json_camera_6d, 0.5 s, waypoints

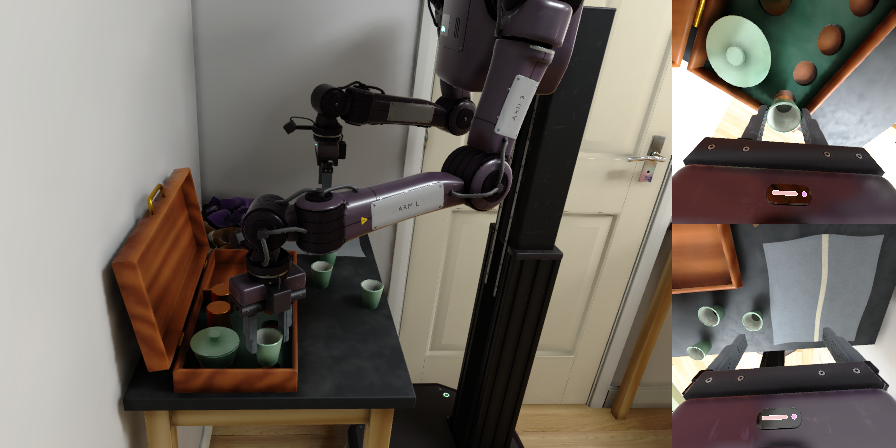R -28 -87 1234, -6 91 42, -8 -42 90, 110. L -111 186 830, -6 91 42, 82 -20 54, 47. Base. Camera 600, 6 -91 -41
{"right": {"position": [-0.028, -0.087, 1.234], "rotation": [-0.995, -0.018, -0.101, -0.085, -0.419, 0.904], "gripper": 0.110}, "left": {"position": [-0.111, 0.186, 0.830], "rotation": [-0.572, -0.374, 0.730, 0.818, -0.196, 0.540], "gripper": 0.047}, "base": [0.000, 0.000, 0.000]}

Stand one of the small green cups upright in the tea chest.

{"right": {"position": [-0.028, -0.088, 1.234], "rotation": [-0.995, -0.019, -0.102, -0.085, -0.418, 0.904], "gripper": 0.110}, "left": {"position": [-0.111, 0.194, 0.836], "rotation": [-0.571, -0.375, 0.730, 0.819, -0.193, 0.541], "gripper": 0.042}, "base": [0.000, 0.000, 0.000]}
